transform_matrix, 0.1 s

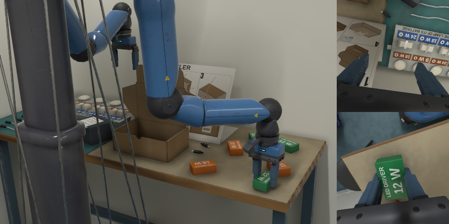R 317 -428 26, 0 0 -100, 12 99 0, 44. L 597 287 257, 0 0 -100, 0 100 0, 94. Base. Camera -847 -801 670, 81 49 -33, 51 -86 -3
right matrix: -0.993 0.122 -0.003 0.317 0.122 0.993 0.002 -0.428 0.003 0.001 -1.000 0.026; gripper: 0.044
left matrix: -1.000 0.000 -0.001 0.597 0.000 1.000 0.000 0.287 0.001 0.000 -1.000 0.257; gripper: 0.094
base: 0.000 0.000 0.000

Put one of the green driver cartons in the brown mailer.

right matrix: -0.993 0.122 -0.002 0.318 0.122 0.993 0.001 -0.423 0.002 0.001 -1.000 0.067; gripper: 0.038
left matrix: -1.000 0.000 0.000 0.597 0.000 1.000 0.000 0.288 0.000 0.000 -1.000 0.257
